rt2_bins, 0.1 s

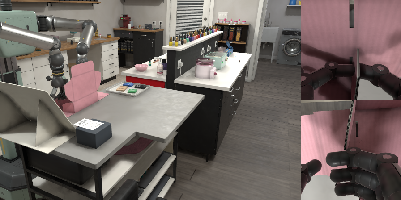R 551 -120 74, 0 0 -100, -4 100 0, 17, tips 0 -51 142, 23 -17 119, 0 -17 120, -23 -15 120. L 577 109 18, 25 -3 -97, 4 100 -2, 0, tips 0 14 128, 23 -81 143, 0 -2 127, -23 -77 145. Base. Camera 1583 -1079 588, -41 84 -36, 90 44 1

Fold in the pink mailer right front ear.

0 123 127 128 128 128 128 222 128 128 128 128 128 128 128 128 128 128 128 128 128 128 128 128 128 128 255 128 128 128 128 128 128 128 128 128 128 128 128 128 128 128
